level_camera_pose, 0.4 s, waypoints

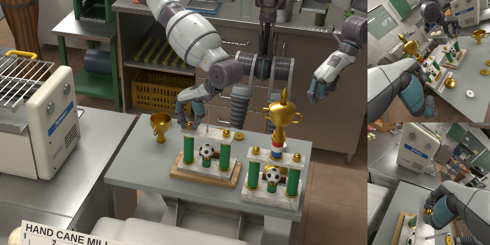R 26 1076 1489, 0 100 -1, -82 0 57, 14, tips 21 41 152, 34 76 155, 8 75 153. L 463 990 1509, 1 100 1, 72 -1 69, 29, tips 24 -24 133, 24 -92 135, 9 -54 93. Base. Camera 1273, 0 58 81, 100 0 0
R507769622500600499418500557014t500500500i500500500m500500500 L616748627501600501572499569029t500500500i500500500m500500500 B500500500

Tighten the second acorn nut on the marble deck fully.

R507769622499600500429500570001t503514496i498491497m500495498 L615747627501600500572499569030t500501500
